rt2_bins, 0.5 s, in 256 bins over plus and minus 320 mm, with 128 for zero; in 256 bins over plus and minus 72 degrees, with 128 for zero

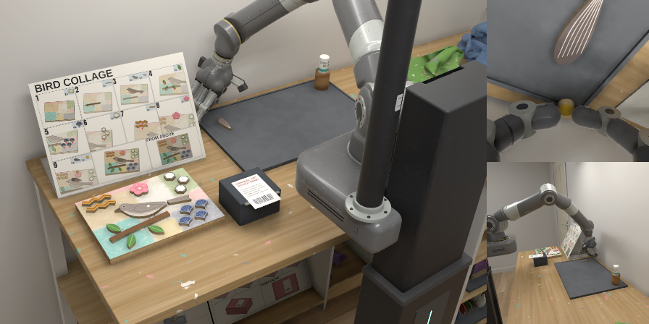R 744 16 36, 22 20 -96, -39 92 10, 10, tips 0 -20 158, 30 115 165, 0 14 160, -30 113 166. Base. Camera -720 960 1136, 64 -48 -60, -58 -81 3

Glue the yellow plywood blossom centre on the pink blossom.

0 103 111 146 128 128 129 255 128 128 128 128 127 129 128 128 128 128 127 129 128 128 128
